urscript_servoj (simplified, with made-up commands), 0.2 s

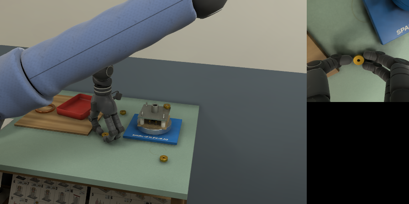R joints 4 118 -16 140 -62 9 -79, 398 -525 3, -1 -1 -100, -81 -59 2, 26, tips 0 -26 158, 15 23 160, -15 22 160. Torso joints 495. Base. Camera -600 -508 620, 89 -17 -43, -17 -98 4
servoj([0.0704, 2.0554, -0.2855, 2.4454, -1.0899, 0.1618, -1.3810])
rq_move(212)
set_thumb([0.000, -0.026, 0.158])
set_index([0.015, 0.023, 0.160])
set_middle([-0.015, 0.022, 0.160])
set_torso([0.495])
set_base([0.000, 0.000, 0.0000])

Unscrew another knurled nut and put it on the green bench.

rq_move(206)
set_thumb([0.000, -0.027, 0.159])
set_index([0.015, 0.025, 0.160])
set_middle([-0.015, 0.024, 0.160])
set_base([0.000, 0.000, -0.0001])
